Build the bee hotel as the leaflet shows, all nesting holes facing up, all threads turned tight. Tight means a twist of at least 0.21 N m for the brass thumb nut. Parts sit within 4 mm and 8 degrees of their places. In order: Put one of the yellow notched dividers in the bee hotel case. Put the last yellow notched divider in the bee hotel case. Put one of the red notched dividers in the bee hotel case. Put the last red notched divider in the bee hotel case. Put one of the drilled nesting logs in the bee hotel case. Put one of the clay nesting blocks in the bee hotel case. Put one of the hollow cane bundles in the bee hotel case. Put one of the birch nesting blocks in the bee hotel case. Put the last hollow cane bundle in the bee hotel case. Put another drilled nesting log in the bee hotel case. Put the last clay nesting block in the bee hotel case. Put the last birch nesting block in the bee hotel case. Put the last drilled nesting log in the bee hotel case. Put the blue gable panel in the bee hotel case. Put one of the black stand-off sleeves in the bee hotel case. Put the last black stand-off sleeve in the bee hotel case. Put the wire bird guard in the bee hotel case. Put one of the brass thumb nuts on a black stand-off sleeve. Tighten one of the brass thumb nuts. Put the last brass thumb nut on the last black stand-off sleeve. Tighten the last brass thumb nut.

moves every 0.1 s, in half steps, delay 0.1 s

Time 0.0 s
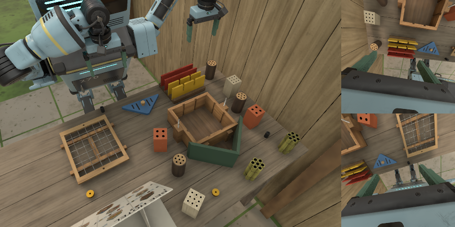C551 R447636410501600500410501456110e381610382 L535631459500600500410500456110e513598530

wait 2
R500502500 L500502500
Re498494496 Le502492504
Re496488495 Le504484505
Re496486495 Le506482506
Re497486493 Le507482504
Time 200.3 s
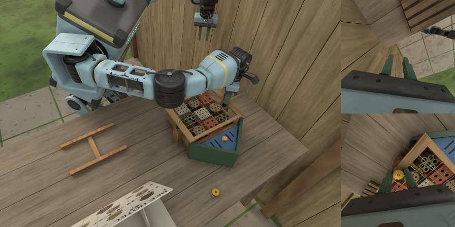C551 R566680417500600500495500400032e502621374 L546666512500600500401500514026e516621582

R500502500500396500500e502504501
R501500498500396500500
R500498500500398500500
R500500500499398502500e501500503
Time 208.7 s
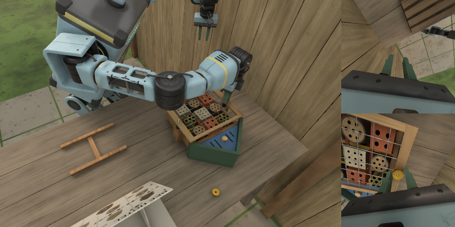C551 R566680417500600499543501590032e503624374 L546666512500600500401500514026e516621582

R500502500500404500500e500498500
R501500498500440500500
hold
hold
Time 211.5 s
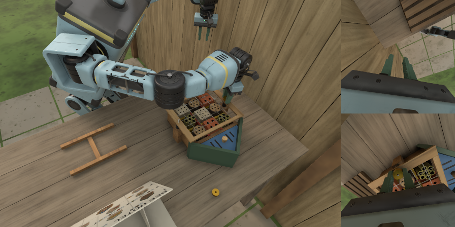C551 R566680417500600500520500402025e502622373 L546666512500600500401500514026e516621582

R501500503500604500500e501490503
R501500503500604500500
R501500503500602500500
R500500500500604500500
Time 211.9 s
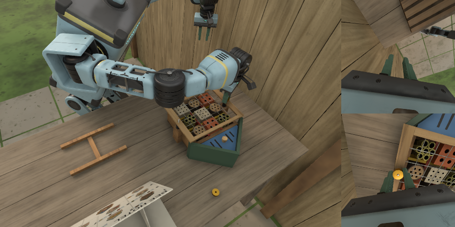C551 R566680417501600500437501423025e502621374 L546666512500600500401500514026e516621582

R500500500500604500500e500494500
R500502500500604500500
R499502502500604500500
R499502502500604500500e501492503
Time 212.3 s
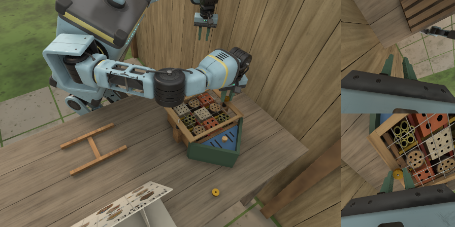C551 R566680417501600500401501490025e502620374 L546666512500600500401500514026e516621582

R499502502500596500500
R499502502500560500500
hold
hold
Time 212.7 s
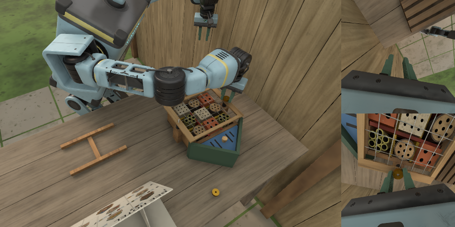C551 R566680417501600499413501550025e502619374 L546666512500600500401500514026e516621582

hold
R499500502500500500510
R499500502500492500507
R500500500500456500500
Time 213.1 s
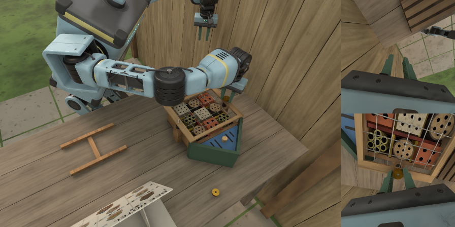C551 R566680418501600500415501553034e502619374 L546666512500600500401500514026e516621582

R501498498499418502500e501502503
R501500498499400502500
R500500500500396500500
R500500500500396500500e498504496
